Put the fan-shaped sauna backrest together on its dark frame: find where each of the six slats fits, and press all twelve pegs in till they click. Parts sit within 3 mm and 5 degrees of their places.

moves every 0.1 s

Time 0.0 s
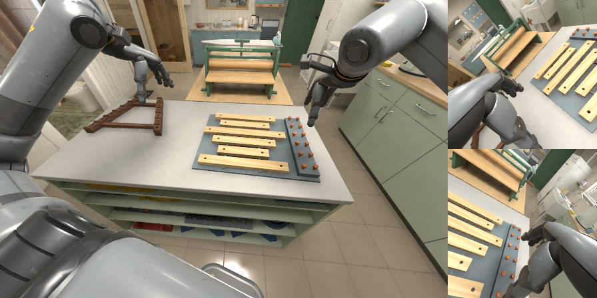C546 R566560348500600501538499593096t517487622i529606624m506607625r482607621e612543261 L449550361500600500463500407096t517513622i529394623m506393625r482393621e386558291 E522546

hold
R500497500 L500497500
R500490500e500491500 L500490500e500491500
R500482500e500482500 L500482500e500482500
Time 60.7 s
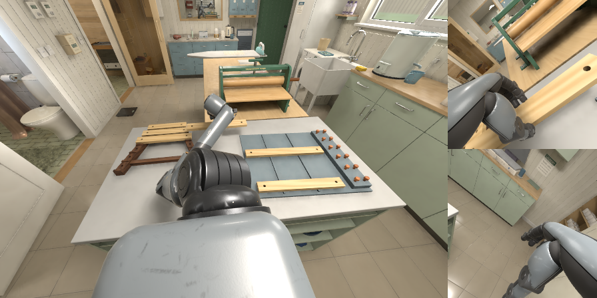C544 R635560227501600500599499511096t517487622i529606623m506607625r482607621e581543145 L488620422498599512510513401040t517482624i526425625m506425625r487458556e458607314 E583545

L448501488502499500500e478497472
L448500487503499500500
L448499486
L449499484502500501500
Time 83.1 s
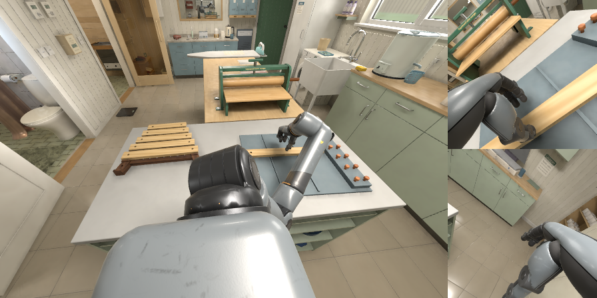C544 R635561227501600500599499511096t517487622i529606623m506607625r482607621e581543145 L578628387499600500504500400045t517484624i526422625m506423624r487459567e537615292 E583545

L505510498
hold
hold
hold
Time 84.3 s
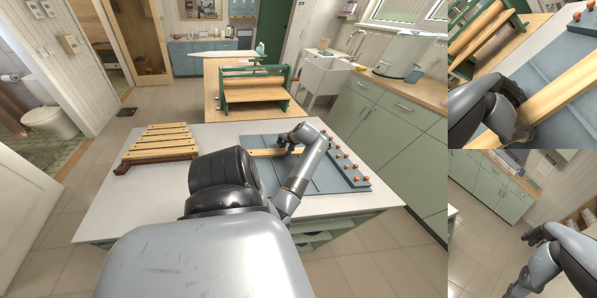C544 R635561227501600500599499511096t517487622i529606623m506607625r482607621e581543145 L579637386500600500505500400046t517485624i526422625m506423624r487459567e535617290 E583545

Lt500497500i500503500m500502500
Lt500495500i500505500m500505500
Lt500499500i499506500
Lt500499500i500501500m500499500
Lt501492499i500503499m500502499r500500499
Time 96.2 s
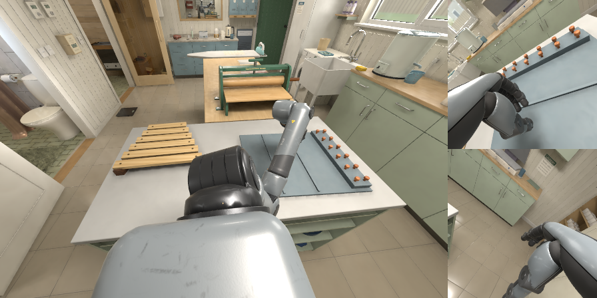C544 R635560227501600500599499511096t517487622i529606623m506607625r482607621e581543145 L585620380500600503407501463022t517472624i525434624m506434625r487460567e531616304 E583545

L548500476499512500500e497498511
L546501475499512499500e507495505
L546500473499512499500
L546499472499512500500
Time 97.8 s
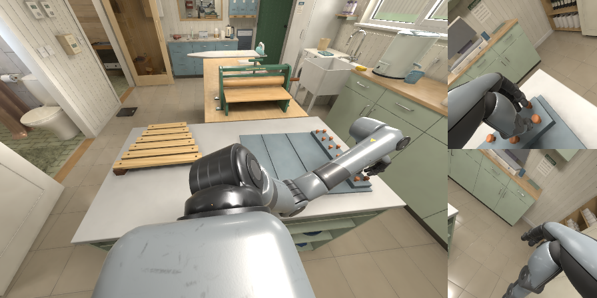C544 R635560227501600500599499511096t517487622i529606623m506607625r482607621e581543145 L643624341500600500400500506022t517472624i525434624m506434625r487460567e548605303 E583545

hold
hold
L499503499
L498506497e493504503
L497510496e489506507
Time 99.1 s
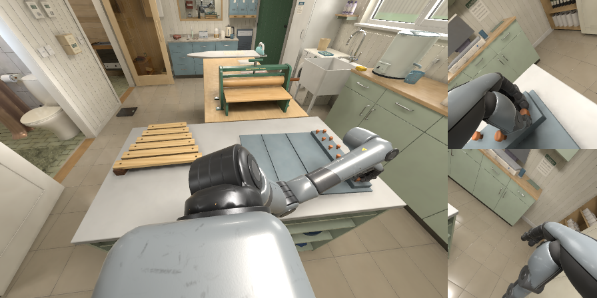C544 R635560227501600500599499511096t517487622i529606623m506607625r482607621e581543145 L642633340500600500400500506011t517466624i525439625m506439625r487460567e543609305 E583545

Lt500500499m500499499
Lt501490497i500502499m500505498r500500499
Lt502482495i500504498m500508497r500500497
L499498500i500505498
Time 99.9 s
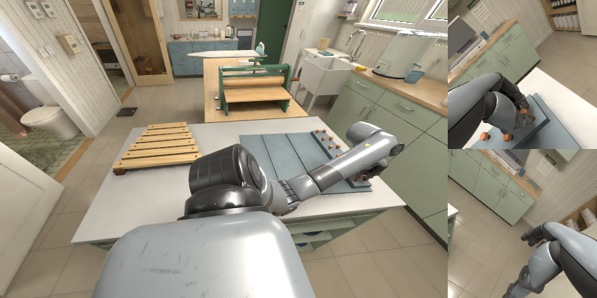C544 R635560227501600500599499511096t517487622i529606623m506607625r482607621e581543145 L641625340500600500400500505008t517464624i525439625m506439625r487460562e544608305 E583545

L476470517500493500500t501485495m500509497r500500497
L463479525500489501500
L457488529500487501500t501483494i499508497m500510496r500499498
L455495530499487500500t501481493i499509497m500511495r500499498
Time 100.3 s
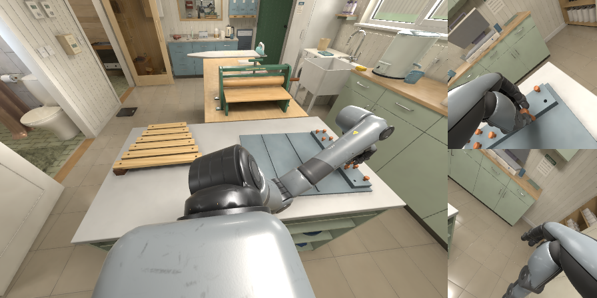C544 R635560227501600500599499511096t517487622i529606623m506607625r482607621e581543145 L627615350500600500400500490008t517464624i525440625m506440625r487460559e539610308 E583545

L454499530499486500500e480512500
L453500528500486501500r500499499
L453501526500486501500
L453501526500485501500
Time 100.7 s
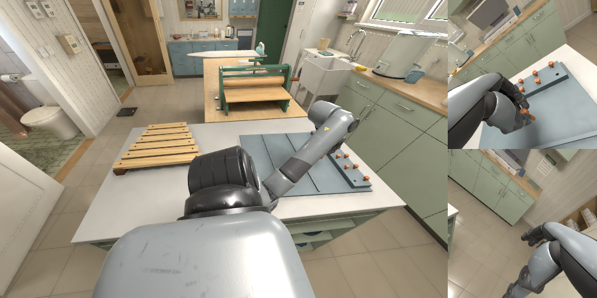C544 R635560227501600500599499511096t517487622i529606623m506607625r482607621e581543145 L606614362501600500405501470008t517464624i525440624m506440625r487458557e529616308 E583545

L452501525500485501500
L451500524500486501500
L451500523500486501500
L451500522500485501500t501484494i499508497m500510495r500499499
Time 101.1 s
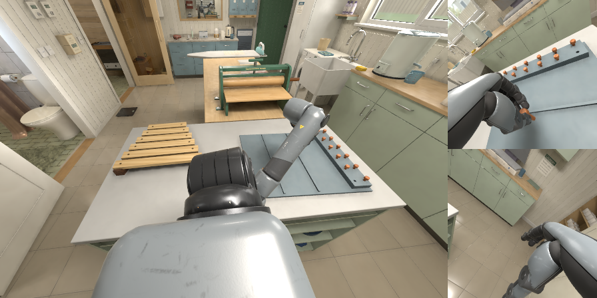C544 R635560227501600500599499511096t517487622i529606623m506607625r482607621e581543145 L585614373500600500414500449008t517464624i525440624m506440625r487458557e520619308 E583545

L450501520500485500500t501482493i499509497m500511495
L450501518500485500500t501481493e471505502
L449500517500485501500t501482494i499508498m500510496e470504504
L448499517500485501500t501485495i499507498m500509496
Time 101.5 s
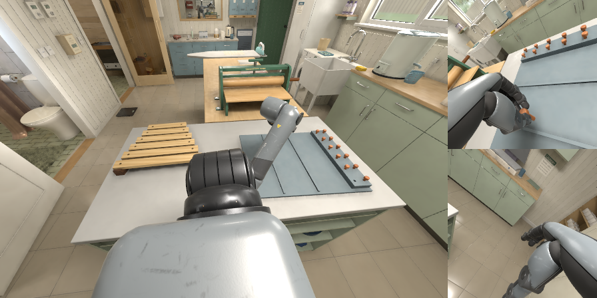C544 R635560227501600500599499511096t517487622i529606623m506607625r482607621e581543145 L562614382500600500428500431008t517464624i525440624m506440625r486457556e508622308 E583545

L449500515500485500500
L449500514500485500500t501486495e491503493
L448500512500484501500t500487496i500506498m500508497e493502493
L447500510500484501500t500486495m500508496
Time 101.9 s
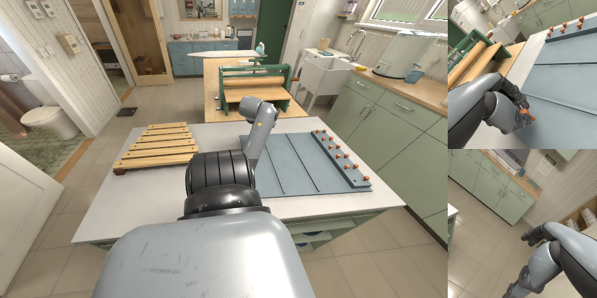C544 R635560227501600500599499511096t517487622i529606623m506607625r482607621e581543145 L539614388501600500446501416008t517464624i525440625m506440625r486457556e503623305 E583545

L447501509500484501500t501484494i499507497m500509496
L447500508500485500500t501487496i500506498m500508497
L446500506499485500500t501485495i500507498m500509496
L447500505499484501500t501484495
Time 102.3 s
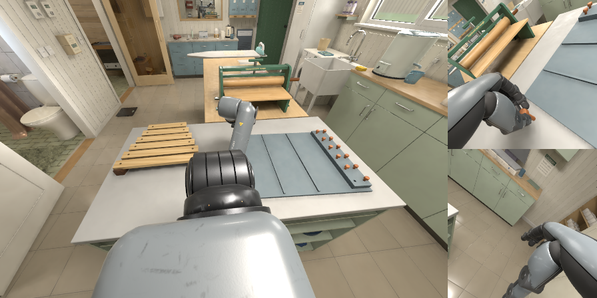C544 R635560227501600500599499511096t517487622i529606623m506607625r482607621e581543145 L516614392501600500468500405008t517464624i525440624m506440625r486457556e497624303 E583545

L447500504500484501500t501482494i499508497m500510495
L447500502500484501500
L446500500500484501500
L446500499500485501500t501486496i500506498m500508497
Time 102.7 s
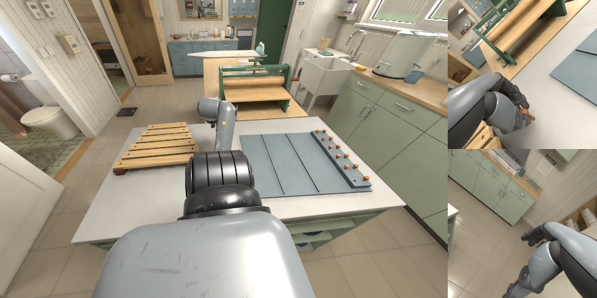C544 R635561227501600500599499511096t517487622i529606623m506607625r482607621e581543145 L492614393500600500492500400008t517464624i525440624m506440625r486457556e491624302 E583545

L446500497500485501500t501484494m500509496
L447500496500485500500t501486495m500508497
L447500494500484500500t501484494i500507498m500509496
L447500493500484501500t501486496i500506498
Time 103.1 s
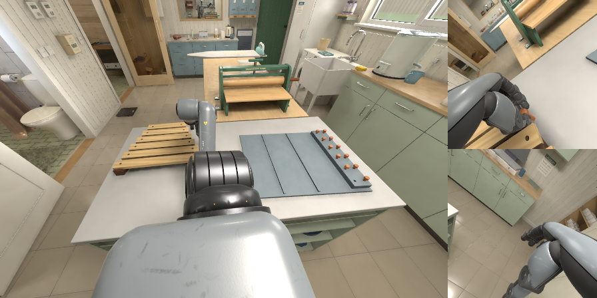C544 R635560227501600500599499511096t517487622i529606623m506607625r482607621e581543145 L468614391501600500515500401008t517464624i525440624m506440625r486457556e485623301 E583545

L447500492500485501500t501484495i499507498
L447500491500485501500
L447500489500485501500t501482493i499508497m500510495
L447500488500485501500i499509497m500511495
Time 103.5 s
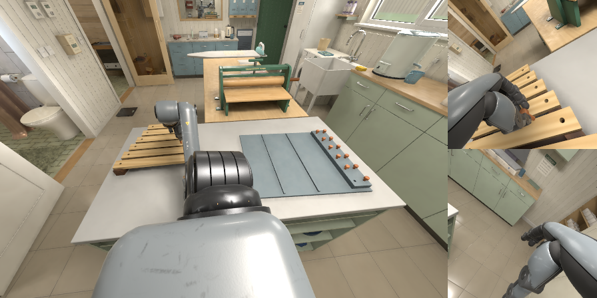C544 R635560227501600500599499511096t517487622i529606623m506607625r482607621e581543145 L444614387500600500538500407008t517464624i525440624m506440625r486457556e478622301 E583545

L448500486500485500500t502481493
L449500485500486500500
L449500484500486501500t501484494i499507497m500510496
L449500483500485501500t502482494i499508497
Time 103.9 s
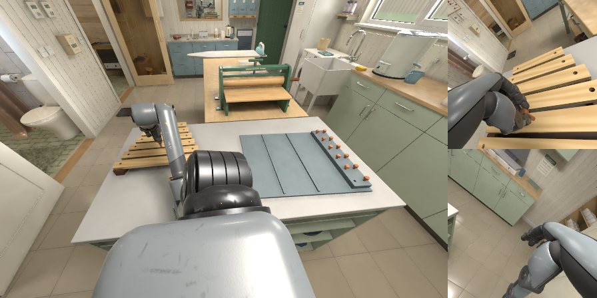C544 R635560227501600500599499511096t517487622i529606623m506607625r482607621e581543145 L421614381500600500557500418008t517464624i525440624m506440625r486457556e471619300 E583545

L449500482500485501500t502481493i499509497m500511495
L450500481500486501500
L450500480500486501500
L451501479500487500500
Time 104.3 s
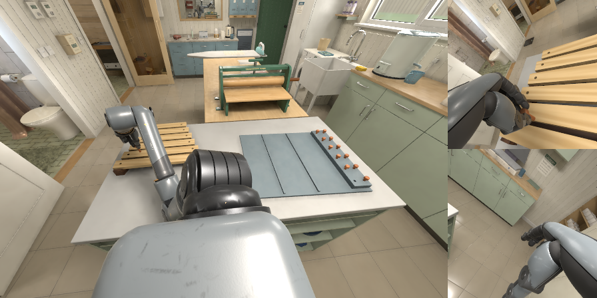C544 R635560227501600500599499511096t517487622i529606623m506607625r482607621e581543145 L399614373500600500574500433008t517464624i525440624m506440625r486457556e464616300 E583545

L453503478500491501500
L457505480500496501500
L469508485
L482509491
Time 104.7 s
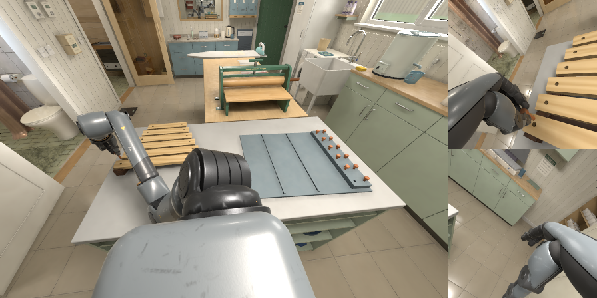C544 R635560227501600500599499511096t517487622i529606623m506607625r482607621e581543145 L381616365500600500579500439008t517464624i525440624m506440625r486457556e457613298 E583545

L493507496500499501500
Lt501487496i500506498m500508497
hold
hold
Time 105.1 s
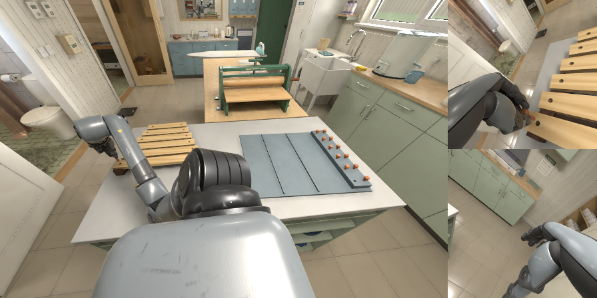C544 R635561227501600500599499511096t517487622i529606623m506607625r482607621e581543145 L379618364500600500580500440008t517465624i525440624m506440625r486457556e456613297 E583545

hold
L501502498
L502503497
L502504497
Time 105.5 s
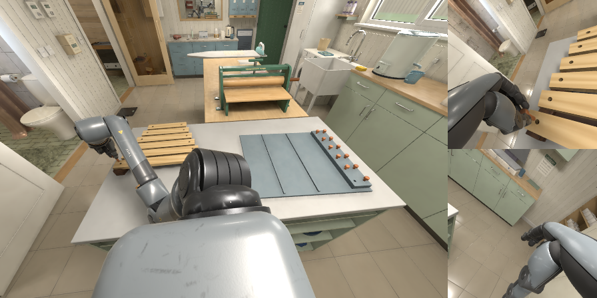C544 R635560227501600500599499511096t517487622i529606623m506607625r482607621e581543145 L379619363500600500580500440008t517465624i525440624m506440625r486457556e457613296 E583545

L501505498
L500505499
L500505499
L500505500
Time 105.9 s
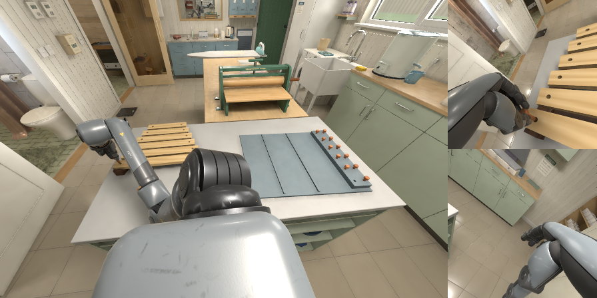C544 R635560227501600500599499511096t517487622i529606623m506607625r482607621e581543145 L379621362500600500580500440008t517465624i525440624m506440625r486457556e458614295 E583545

L500505500
L500505500
L500505500
L500505500
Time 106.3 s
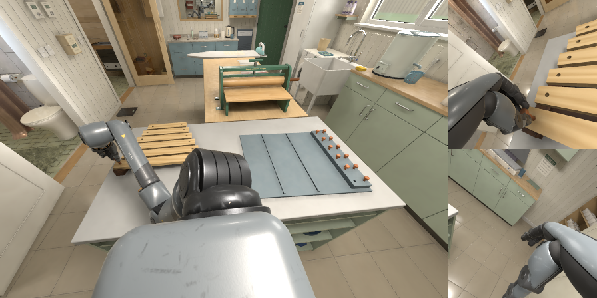C544 R635560227501600500599499511096t517487622i529606623m506607625r482607621e581543145 L379623362500600500580500440008t517465624i525440624m506440625r486457556e459615295 E583545

L500505500
L500506500
L500506500
Lt501485495i500507498m500509496
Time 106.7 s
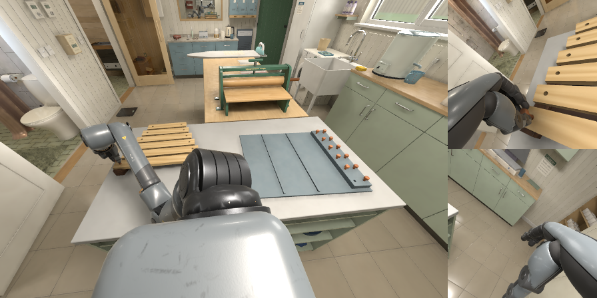C544 R635561227501600500599499511096t517487622i529606623m506607625r482607621e581543145 L379625362499600500580501440008t517465624i525440624m506440625r486457556e459615294 E583545

L500503500t501483494i499508497m500510495
L500503500t501482494m500511495
Lt501481493i499509497
L500500500
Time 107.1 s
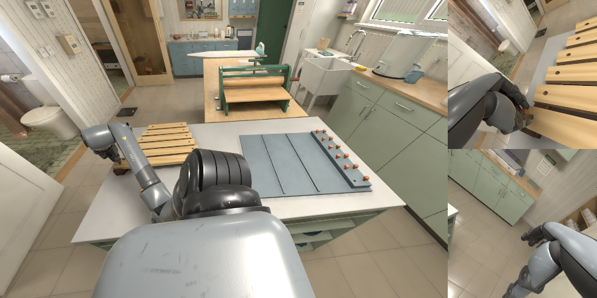C544 R635561227501600500599499511096t517487622i529606623m506607625r482607621e581543145 L379625362499600500580501440008t517464624i525441624m506440625r486457556e460615294 E583545

hold
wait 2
Lt502482494
Lt501491498i500504499m500505498
Lt500501500i500499500m500501500
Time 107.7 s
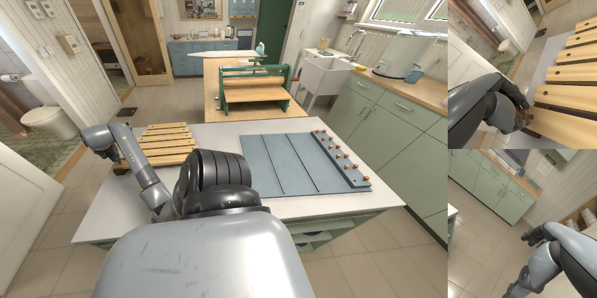C544 R635561227501600500599499511096t517487622i529606623m506607625r482607621e581543145 L379625362500600500580500440008t517465624i525440624m506440625r486457556e460615294 E583545

Lm500499500
Lt500501500i500498500m500498500
Lt500501500i500498500m500497500
Lt500503500i500497500m500496500
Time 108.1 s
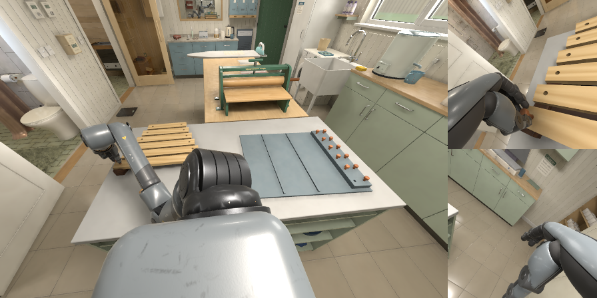C544 R635560227501600500599499511096t517487622i529606623m506607625r482607621e581543145 L379625362500600500580500440013t517467624i525438624m506438625r486457556e460615294 E583545

Lt500506499i500495500m500496499r500502504
Lt500504499i500497500m500498499r500501505
Li500499500r500501505
Lr500501506
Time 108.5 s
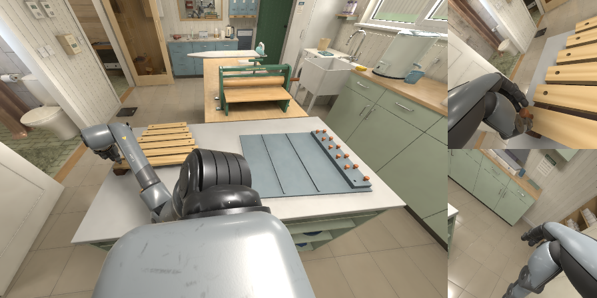C544 R635560227501600500599499511096t517487622i529606623m506607625r482607621e581543145 L379626362500600500580500440021t517471623i525434624m506435624r487458561e460615294 E583545

L500494500r500501505
L500485500500500499500r500501505
L501483501t500496500i500504500m500504500
L501488503
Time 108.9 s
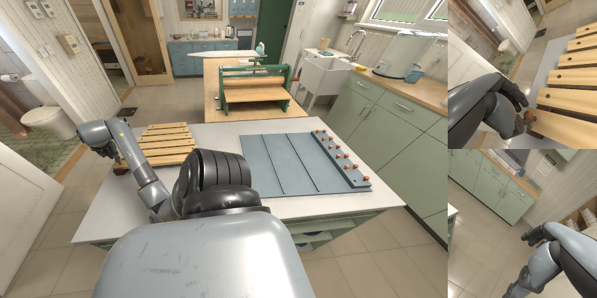C544 R635560227501600500599499511096t517487622i529606623m506607625r482607621e581543145 L380621362500600500580500440019t517471623i525435624m506435624r487460566e458614295 E583545

L501495504i500504500m500504500
L501498502t500497500i500505500m500505500
Lt500497500
L500501500i500505500m500505500
